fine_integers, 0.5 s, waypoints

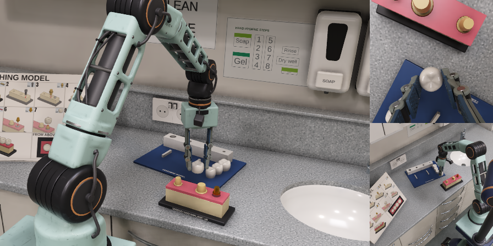R 517 -110 89, 1 -1 -100, -51 86 -2, 38. Base. Camera -515 -394 639, 88 28 -37, 32 -95 4
51680,-10970,8941,-8285,30186,-224,3794,0,0,0

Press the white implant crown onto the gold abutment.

41520,-18845,13206,-12564,28799,-153,2878,-4,-7,1
